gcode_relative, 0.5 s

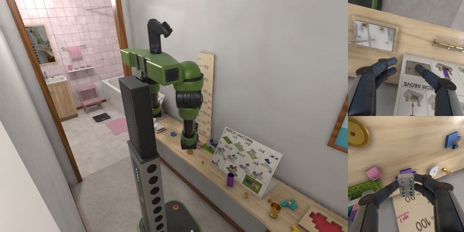R 389 187 961, 23 35 -91, -10 93 34, 25, tips 0 -21 144, 12 22 146, -12 22 146. L 262 738 1023, 0 0 -100, -25 97 0, 37, tips 0 28 146, 12 -27 147, -12 -27 146. Base. Camera -403 -953 1893, 42 77 -47, 86 -50 -5

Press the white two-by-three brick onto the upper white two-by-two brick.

T1 G91 G1 X30.7 Y-32.4 Z9.8 A-14.4 B4.4 C29.3 S10.7
T2 G91 G1 X0.0 Y0.0 Z0.0 A0.0 B0.0 C0.0 S37.5
